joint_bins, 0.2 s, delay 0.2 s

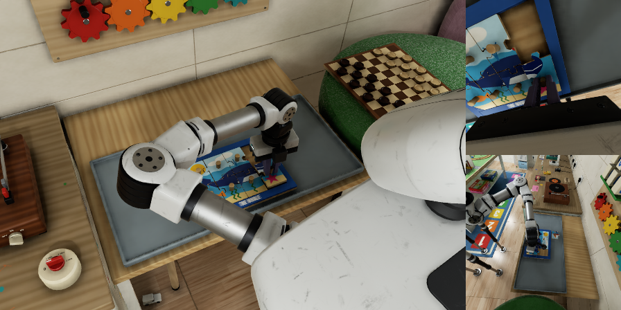R joints -39 103 95 125 81 78 -70, 601 -153 771, -1 0 -100, -24 -97 1, 12. Torso joints 502. Base. Camera 94 321 1635, 53 -37 -76, -55 -83 2

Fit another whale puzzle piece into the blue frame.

128 127 130 128 130 127 127 1 128 128 128 128
